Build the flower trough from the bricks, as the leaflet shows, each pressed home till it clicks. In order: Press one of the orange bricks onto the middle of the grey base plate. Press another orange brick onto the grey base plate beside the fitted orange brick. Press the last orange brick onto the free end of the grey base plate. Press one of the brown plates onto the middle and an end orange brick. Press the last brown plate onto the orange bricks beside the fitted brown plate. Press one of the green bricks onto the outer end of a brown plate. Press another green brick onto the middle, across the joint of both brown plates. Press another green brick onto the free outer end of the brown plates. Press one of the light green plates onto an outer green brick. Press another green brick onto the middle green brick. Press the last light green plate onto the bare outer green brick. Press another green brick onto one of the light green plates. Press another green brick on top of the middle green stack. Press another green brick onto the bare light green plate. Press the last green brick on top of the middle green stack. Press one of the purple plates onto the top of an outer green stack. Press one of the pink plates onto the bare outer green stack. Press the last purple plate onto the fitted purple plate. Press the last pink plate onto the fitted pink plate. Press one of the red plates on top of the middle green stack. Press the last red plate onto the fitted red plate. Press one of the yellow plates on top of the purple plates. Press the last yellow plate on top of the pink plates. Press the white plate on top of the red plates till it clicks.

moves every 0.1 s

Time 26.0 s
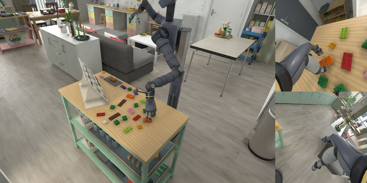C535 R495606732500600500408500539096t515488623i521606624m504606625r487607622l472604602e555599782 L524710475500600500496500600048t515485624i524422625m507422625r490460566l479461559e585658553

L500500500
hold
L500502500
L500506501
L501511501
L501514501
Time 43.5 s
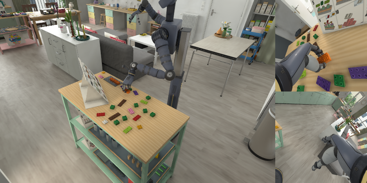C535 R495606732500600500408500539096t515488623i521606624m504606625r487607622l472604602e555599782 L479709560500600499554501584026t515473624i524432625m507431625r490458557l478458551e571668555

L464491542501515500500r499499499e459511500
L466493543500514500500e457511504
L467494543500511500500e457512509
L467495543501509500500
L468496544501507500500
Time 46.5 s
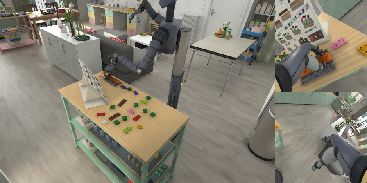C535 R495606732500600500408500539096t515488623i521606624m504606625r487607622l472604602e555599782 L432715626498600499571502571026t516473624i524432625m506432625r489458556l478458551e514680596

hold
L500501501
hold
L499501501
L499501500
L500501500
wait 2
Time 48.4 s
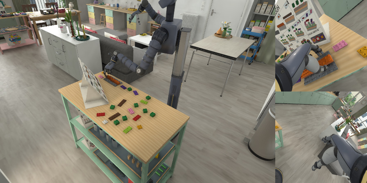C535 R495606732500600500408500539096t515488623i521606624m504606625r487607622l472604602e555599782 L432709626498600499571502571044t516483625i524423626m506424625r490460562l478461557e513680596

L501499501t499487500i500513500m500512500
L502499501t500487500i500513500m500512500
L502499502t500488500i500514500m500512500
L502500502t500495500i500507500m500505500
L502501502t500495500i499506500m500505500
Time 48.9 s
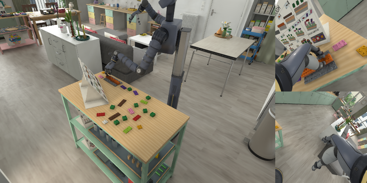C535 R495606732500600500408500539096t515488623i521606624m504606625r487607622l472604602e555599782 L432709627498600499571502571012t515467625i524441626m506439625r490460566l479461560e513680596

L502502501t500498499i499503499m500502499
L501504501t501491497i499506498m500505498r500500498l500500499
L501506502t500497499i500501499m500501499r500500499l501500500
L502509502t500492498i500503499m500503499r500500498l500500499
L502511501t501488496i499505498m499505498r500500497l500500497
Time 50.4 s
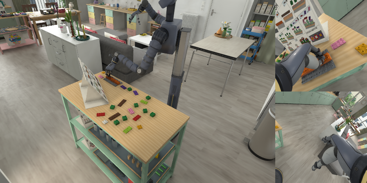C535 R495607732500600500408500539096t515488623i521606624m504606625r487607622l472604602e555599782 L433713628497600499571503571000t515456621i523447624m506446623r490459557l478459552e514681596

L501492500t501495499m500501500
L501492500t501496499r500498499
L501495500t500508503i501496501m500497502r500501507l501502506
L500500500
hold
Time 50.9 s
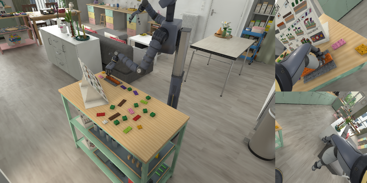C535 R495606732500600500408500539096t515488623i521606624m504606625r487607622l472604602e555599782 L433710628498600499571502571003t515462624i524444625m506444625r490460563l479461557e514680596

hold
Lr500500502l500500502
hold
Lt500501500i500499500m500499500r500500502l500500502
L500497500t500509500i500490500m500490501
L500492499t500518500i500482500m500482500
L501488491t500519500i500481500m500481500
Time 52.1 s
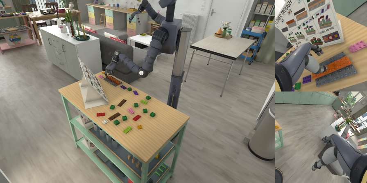C535 R495606732500600500408500538096t515488623i521606624m504606625r487607622l472604602e555599782 L438703609498600499565502576047t515484625i524422625m506422625r490460566l479461560e519680584

L513498447500492500500
L513498448500491500500
L513499448500490500500
L513500448500489500500
L513500448500488500500
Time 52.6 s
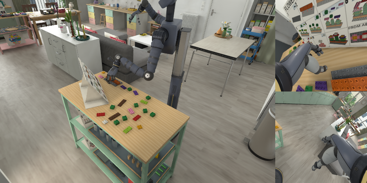C535 R495606732500600500408500539096t515488623i521606624m504606625r487607622l472604602e555599782 L445702580498600500551501586047t515484625i524422625m506422625r490460566l479461560e530678570

L513500448500488500500e516494480
L513501448500487499500e514493482
L513501447500485499500e512495487
L513502447499483500500e510496490
L512502448499483500500
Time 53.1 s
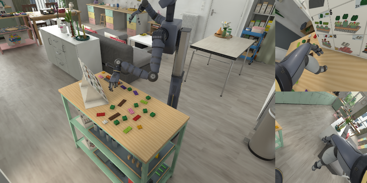C535 R495606732500600500408500538096t515488623i521606624m504606625r487607622l472604602e555599782 L453703552499600500527500596047t515484625i524422625m506422625r490460566l479461560e537676562

L511502450500482500500
L510502452500481500500
L509502455500481499500
L508502458500482499500
L507502460499482500500e490494494
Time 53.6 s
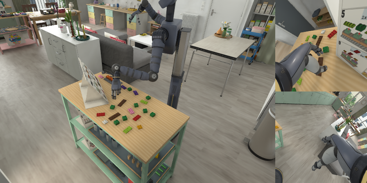C535 R495606732500600500408500539096t515488623i521606624m504606625r487607622l472604602e555599782 L458704529499600501496499600047t515484625i524422625m506422625r490460566l479461560e536674560

L506502462499481500500e487493493
L505502464500481500500e484492494
L504502465500481500500
L503502466499481500500
L502502468499482500500
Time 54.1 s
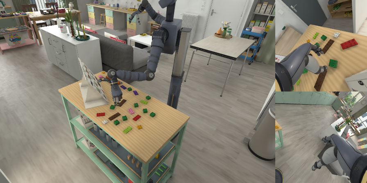C535 R495606732500600500408500538096t515488623i521606624m504606625r487607622l472604602e555599782 L462705507499600500458499591047t515484625i524422625m506422625r490460566l479461560e527670556

L502502469500482499500
L501503469500482499500
L500503471499483500500
L500502475499486500500
L500502480500491500500
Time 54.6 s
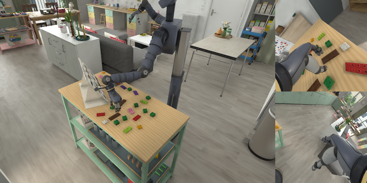C535 R495606732500600500408500539096t515488623i521606624m504606625r487607622l472604602e555599782 L462707492500600500434500575047t515484625i524422625m506422625r490460566l479461560e514661553

L500502484
L501502490
hold
L500500499
hold
hold
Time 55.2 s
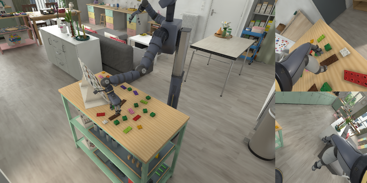C535 R495606732500600500408500539096t515488623i521606624m504606625r487607622l472604602e555599782 L463708486500600500430500571047t515484625i524422625m506422625r490460566l479461560e511657551

Lt500502500i499497501m500502499
Lt500509501i498490502m499515493
Lt500518500i495481500m499526478
Lt500523499i494479498m500530463
Lt501519498i494484497m501518460
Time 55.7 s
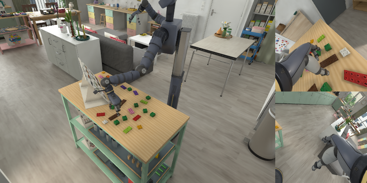C535 R495606732500600500408500539096t515488623i521606624m504606625r487607622l472604602e555599782 L463708486500600500430500571064t515505625i518399625m505453594r490460566l479461560e511657551

Lt500511498m501507474
Lt500504499
Lm500500496
Lt500498501i499502501
L500501500t500491501i499510501m500500499
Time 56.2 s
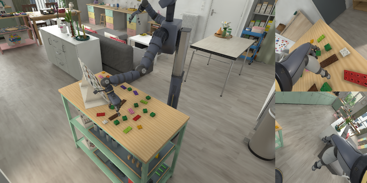C535 R495606732500600500408500539096t515488623i521606624m504606625r487607622l472604602e555599782 L463708486500600500430500571069t515511623i515398625m506456574r490460566l479461560e511657551

L500502500t500489501i500512501
L500504500t500487501i500512496
L500506501i500511489
L500509501i501512483
L501511500t500499497i501510487
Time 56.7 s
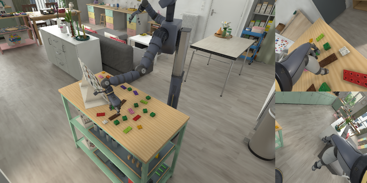C535 R495606732500600500408500539096t515488623i521606624m504606625r487607622l472604602e555599782 L463711486500600500430500571043t515496625i516421611m506456574r490460566l479461560e511657552

L501514500t500495493i500503493
L500518500t500489485i500503498
L500520500t500489484
L500519500t500492491i500501500
L500516500t500500503i501505499m500500499l500500499
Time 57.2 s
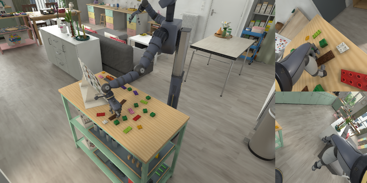C535 R495606732500600500408500539096t515488623i521606624m504606625r487607622l472604602e555599782 L463720486500600500430500571028t516484608i516425607m506456574r490460566l479461560e508657553

L500511500499500500500t500500499i500501500m500501500l501500500
L500506500t500500498i500501500
Lt501494496i500504499m500500498r500500498l500500499
Lt501490497i501509497m500500497r500500497l500500497
Lt501500499i500498501m500500499r499500500l500500499
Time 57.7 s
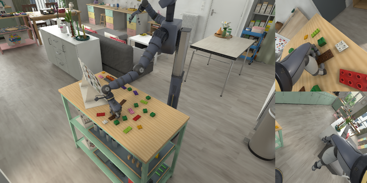C535 R495606732500600500408500539096t515488623i521606624m504606625r487607622l472604602e555599782 L463723486500600500430500571020t516479607i517431606m506457572r490460564l479461558e507657554

Lt500502500m500500502r500500502l500500502
Lt500504500i499493502r500500502l500500502
Lt500497500i500504501
Lt501496500
hold
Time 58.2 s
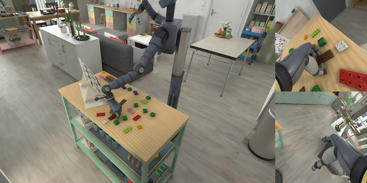C535 R495606732500600500408500539096t515488623i521606624m504606625r487607622l472604602e555599782 L463723486500600499430500571019t517478607i517431608m506457574r490460566l479461559e507657554

Lt501496500i501505500
Li501505500
Lt500501499i500501499
Lt500498498i501504497m500500499r500500499l500500499
Lt500493497i501508496m500500497r500500497l501500497
Lt501490497i502510496
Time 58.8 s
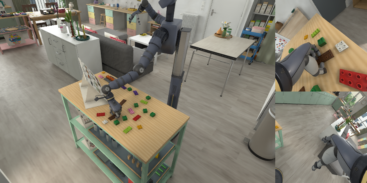C535 R495606732500600500408500539096t515488623i521606624m504606625r487607622l472604602e555599782 L463723486500600500430500571016t517476606i517433607m506457572r490460564l479461557e507657554

Lm500500497r500500497l501499497
Lt501489496i502512495m500500497r500500497
Lm500500497l500500498
Lt500490496m500500497r500500497l500500498
L500499500
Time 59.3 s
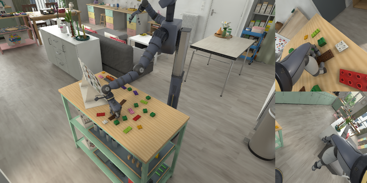C535 R495606732500600500408500539096t515488623i521606624m504606625r487607622l472604602e555599782 L463723486500600500430500571015t517475607i518433608m506457567r490460559l479460554e507657554

L500496500m500500497r500499497l500499498
L501490500
L502482502m500500497l500499498
L502478507500502500500m500499498r499499499
L504479517500508500500
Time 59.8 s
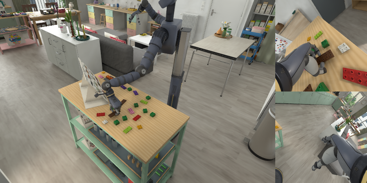C535 R495606732500600500408500539096t515488623i521606624m504606625r487607622l472604602e555599782 L463715488500600499432500573015t517475607i518433608m506456563r490458557l478459551e511659553

L505484528500513500500
L504489536500517500500i502512495m500499499r500499499e535523506
L501492541501519500500e533520507
L500495544501519499500e528517509
L498497545500519499500e524514510
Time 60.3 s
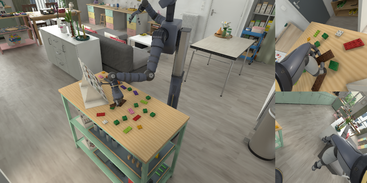C535 R495606732500600500408500539096t515488623i521606624m504606625r487607622l472604602e555599782 L464710509500600499459501591016t517475607i518433608m506455562r490458556l478459551e528671558

L497498545500519500500e522511509
L497498545501519500500e519510508
L496498546501519500500e516508507
L495499546501519500500
L495499547501519500500
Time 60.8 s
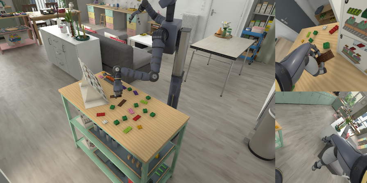C535 R495606732500600500408500539096t515488623i521606624m504606625r487607622l472604602e555599782 L461709534500600500493500600016t517475607i518433608m506455562r490458556l478459551e538676562

L495499548501519500500
L495499548500519500500
L495500549500519500500e505502504
L495500551501519500500e502502503
L495499552501519500500e499503506
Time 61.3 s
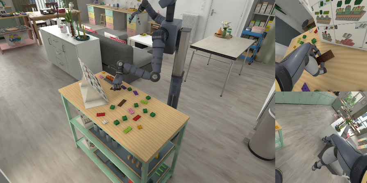C535 R495606732500600500408500538096t515488623i521606624m504606625r487607622l472604602e555599782 L458709558500600499525501597016t517475607i518433608m506455562r490458556l478459551e542678565

L494499553501518500500e496504508
L494500554500518500500e493504509
L494501555500519500500e492504510
L494501554501518500500e490504512
L495501551501517500500
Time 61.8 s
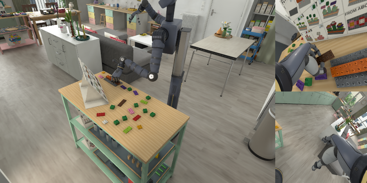C535 R495606732500600500408500539096t515488623i521606624m504606625r487607622l472604602e555599782 L454709590500600499559501581016t517475607i518433608m506455562r490458556l478459551e538680571

L496502546501515500500
L497503539501510500500
L498505529501506500500
L499510516
L499511505500501500500
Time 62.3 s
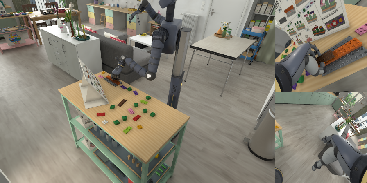C535 R495606732500600500408500539096t515488623i521606624m504606625r487607622l472604602e555599782 L453712606500600500570500572016t517475607i518433608m506455562r490458556l478459551e534682578

L500507500
hold
hold
hold
L500501499503500503500
L500503499506500505500
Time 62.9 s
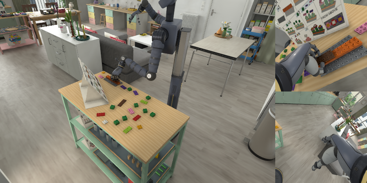C535 R495606732500600500408500539096t515488623i521606624m504606625r487607622l472604602e555599782 L452713606500600500570500571016t517475607i518433608m506455562r490458556l478459551e536683577

L501504499507500506500
L501503499506500506500e513498491
L501502499
L500501500501500501500
hold
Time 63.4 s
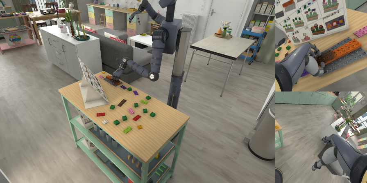C535 R495606732500600500408500539096t515488623i521606624m504606625r487607622l472604602e555599782 L452715606491599509570500571016t517475607i518433608m506455562r490458556l478459551e541682575

hold
L501501500500501501500
hold
L501502501
L500502501
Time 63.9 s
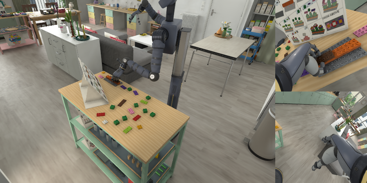C535 R495606732500600500408500539096t515488623i521606624m504606625r487607622l472604602e555599782 L453716606490599509571500571016t517475607i518433608m506455562r490458556l478459551e541682574

hold
L499502500
L500502499
hold
L500502499
L500502500
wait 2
Lt500495498i500506498
L500501500t500500501i500501500
L500499500t500502500i500499500
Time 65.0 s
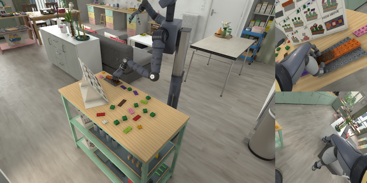C535 R495606732500600500408500539096t515488623i521606624m504606625r487607622l472604602e555599782 L452716606490599509571500571016t517475607i517433608m506455562r490458556l478459551e541682574

L500497500t500503500i500497500
L500493500t500505501i500496500
L500490500t500502500i500496500m500501503r500501502l500501502
L500492500m500501506r500503503l501503503
Lt499499499i499499500r500501506l500501505
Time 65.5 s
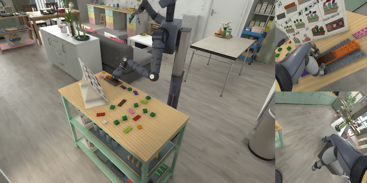C535 R495606732500600500408500539096t515488623i521606624m504606625r487607622l472604602e555599782 L453712606490599510571500571022t517479607i517428608m506456567r490460559l479461554e541682574

Lm500500506r500501504l500501503
Lm500500505l500500502
Lt501495500i501505500m500501505r500500504l501500504
Lr500500504
L500499500i501506500m500500502
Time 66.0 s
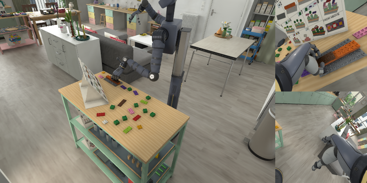C535 R495606732500600500408500539096t515488623i521606624m504606625r487607622l472604602e555599782 L453712606490599509571500571015t517475607i517433608m506457574r490460565l479461559e541682574

Lt500498500i500505500
Li500505500
L500501501t500498500i501506500
Lt500497500i501506500
L500503500t500496499i500506499
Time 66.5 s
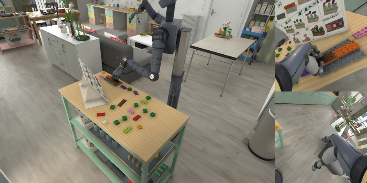C535 R495606732500600500408500539096t515488623i521606624m504606625r487607622l472604602e555599782 L452713606490599509571500571008t517472607i518440608m506456574r490460566l479461560e541682575

L500506500t500496499i500506499
L500510500t500496500i500505500
L500512500t500496500i500505500
L501517500t500497501i500504501
L502524500t500497502
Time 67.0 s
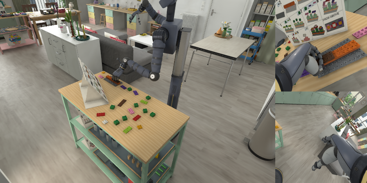C535 R496606732500600500408500538096t515488623i521606624m504606625r487607622l472604602e555599782 L452715606488599510571502571000t518464604i520449606m506456574r490460566l479461560e541682575

L502529500t500498502
L502529500t499498502
L503529499
L503528499
L502521499e500501498
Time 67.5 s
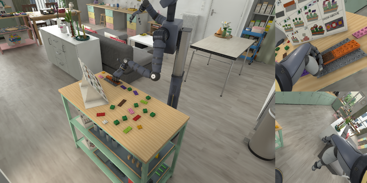C535 R497606733499600500408500539096t515488623i521606624m504606625r487607622l472604602e555599782 L452716606486599510571502571000t518463603i520450603m506456574r490460566l479461560e542682575

L502512499e498500498
L501503500t499498503e498500500
L501495500t500501502i499497503e497499501
L501493500t500495499i500502500m500500498r500500498l500500498
L500493500t501490495i502508495m500500497r500500497
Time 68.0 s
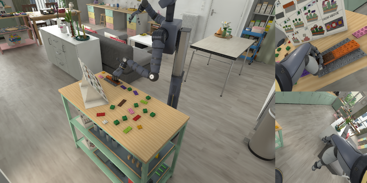C535 R495606732500600500408500539096t515488623i521606624m504606625r487607622l472604602e555599782 L452714606490599510571500571000t518461606i519450607m506456573r490460565l479461559e541682574

L501495500t501489494i502509494m500500497r500500497l501500497
Li502509495m500500497r500500497
Lt502490495m500500497r500500497l501499498
Lm500500497r500500497l500500498
Ll500500498
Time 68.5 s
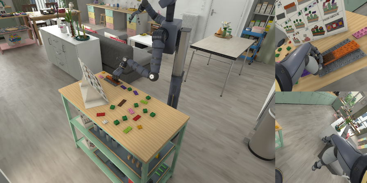C535 R495606732500600500408500538096t515488623i521606624m504606625r487607622l472604602e555599782 L452713606490599510571500571000t518460606i519450607m506456569r490460561l479460555e540682574

L500496500t501497499i501501498m500501500r500499500l501500500
L500489499499500499500t499509501i498486501m500501503r500500502l500500502
L499479497499503499500t499519501i497477501m500501504r500499505l500502503
L498471493499506499500t499519501i497478501m500500505l500501503
L497463483498511500500m500499503
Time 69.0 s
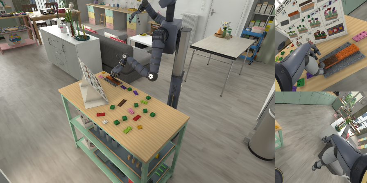C535 R495606732500600500408500539096t515488623i521606624m504606625r487607622l472604602e555599782 L452703604492599508575500566021t517478607i517427608m506457573r490459564l479462558e538681573

L495458473498516500500r500500502l500500501e490481464
L492459465498518500500l500500501e493476458
L489463461498518500500r500501501e497473459
L488468458498518500500l500499501
L488472456498518500500
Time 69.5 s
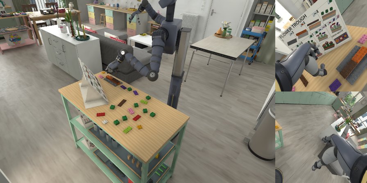C535 R495606732500600500408500538096t515488623i521606624m504606625r487607622l472604602e555599782 L448684586494600507591502541025t517480607i517425608m506456574r490460566l479461559e536668552

L491478452498517501500
L497485449498517501500
L507496449498517500500
L517505450498517500500
L524512452498517500500
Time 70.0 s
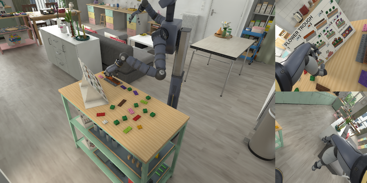C535 R495606732500600500408500538096t515488623i521606624m504606625r487607622l472604602e555599782 L451679557496600505600504506025t517481607i517425608m506456574r490460566l478461560e549658541

L527517455498517500500
L528522459498516500500
L528526461498516500500
L527531464498516500500
L525535467498516499500
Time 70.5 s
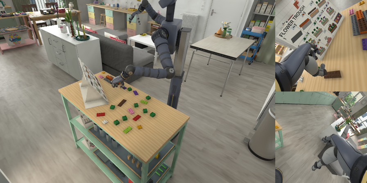C535 R495606732500600500408500539096t515488623i521606624m504606625r487607622l472604602e555599782 L466693536497600503597503476025t517481607i517425608m506456574r490460566l478461560e566655541

L521541472498516499500
L517545477498516499500
L511543485499513499500
L506538493499509499500
L502528498498505499500
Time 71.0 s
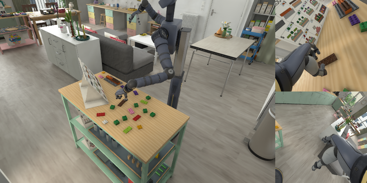C535 R495606732500600500408500538096t515488623i521606624m504606625r487607622l472604602e555599782 L473715527500600501589501455025t517481607i517425608m506456574r490460566l478461560e566657542

L501519500
L500509500
hold
hold
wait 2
L501506501
